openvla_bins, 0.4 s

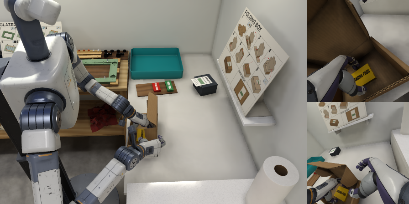R -13 165 1106, -10 -14 99, 100 1 10, 67, tips 15 6 125, 24 88 125, 7 88 126, -10 40 66, -22 39 59. L -58 167 1321, -1 73 68, -100 -3 2, 63, tips 15 -8 125, 24 -86 125, 6 -86 126, -10 -41 64, -21 -39 59. Base. Camera 1854, 1 -73 -68

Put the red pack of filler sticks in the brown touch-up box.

128 128 128 128 128 128 179 128 128 128 128 128 128 128 128 128 128 128 128 128 128 128 114 78 95 130 118 138 168 128 128 128 128 128 128 128 128 128 128 129 129 128 128 128 128 128 128
